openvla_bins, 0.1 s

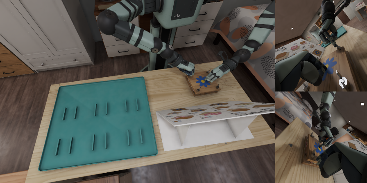R 288 -97 705, 31 58 75, 89 11 -45, 0, tips 17 37 67, 14 43 105, 5 36 62, -8 34 55. L 383 -64 696, -41 59 70, 72 -26 65, 0, tips 18 -37 68, 15 -37 103, 5 -37 63, -9 -34 56. Base. Camera 619, -4 -52 -85

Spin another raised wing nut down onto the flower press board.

128 124 131 128 128 128 0 128 128 128 129 127 128 128 128 128 128 128 128 128 128 128 128 128 128 0 128 128 128 128 127 129 128 128 128 128 128 128 128 128 128
